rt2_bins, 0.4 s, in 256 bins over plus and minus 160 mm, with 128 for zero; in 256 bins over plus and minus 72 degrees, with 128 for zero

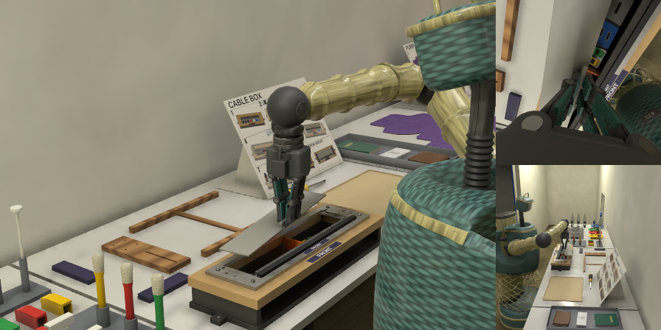R 478 43 136, 0 -1 -100, -92 -39 0, 7. Base. Camera -621 964 698, 77 -57 -30, -60 -80 -2

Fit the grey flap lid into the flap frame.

0 107 123 118 128 128 116 255 128 128 128
